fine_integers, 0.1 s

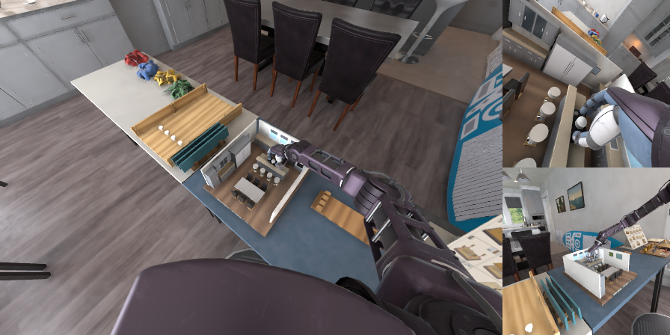R 563 -16 100, 1 5 -100, 75 66 4, 33, tips 12 18 104, 20 60 105, 6 67 106, -8 34 55, -18 33 50. Base. Head 10 58. Camera 119 10 733, 52 9 -85, 17 -98 0
56307,-1569,10020,-12783,-28533,-743,3316,1240,1779,10401,2026,6001,10500,592,6710,10636,-826,3403,5483,-1781,3297,4962,0,0,0,1751,10115

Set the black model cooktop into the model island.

56237,-1552,9959,-12781,-28708,-604,3167,1228,1769,10401,2023,6008,10498,541,6380,10635,-829,3399,5529,-1845,3294,4901,-12,-6,-2,1731,10115
